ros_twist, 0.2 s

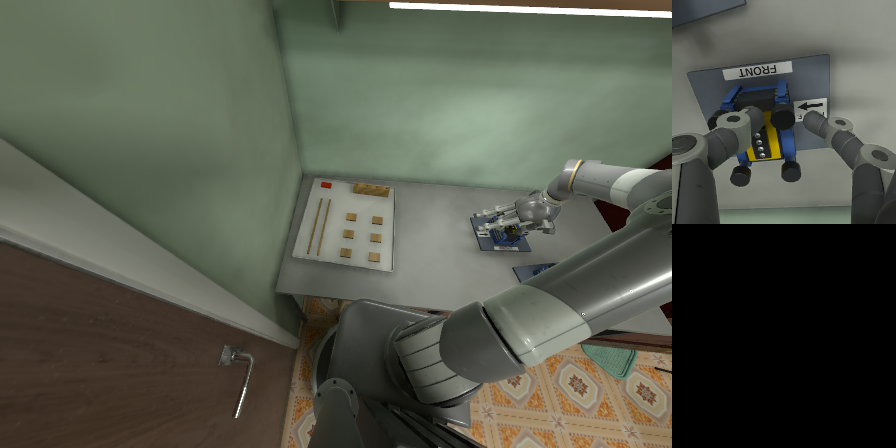R 580 -365 112, 0 0 -100, -3 100 0, 37, tips 0 -31 176, 30 125 157, 0 29 178, -30 125 157. Base. Camera 7 172 835, 52 13 -85, 24 -97 0

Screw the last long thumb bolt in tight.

twist: {linear: {x: -0.001, y: 0.003, z: -0.006}, angular: {x: 0.00, y: 0.00, z: 2.00}}
gripper: {position: 0.036}
thumb: {thumb_x: 0.000, thumb_y: 0.000, thumb_z: 0.000}
index: {index_x: 0.000, index_y: 0.000, index_z: 0.000}
middle: {middle_x: 0.000, middle_y: 0.000, middle_z: 0.000}
ring: {ring_x: 0.000, ring_y: 0.000, ring_z: 0.000}
cmd_vel: {linear: {x: 0.000, y: 0.000}, angular: {z: 0.00}}
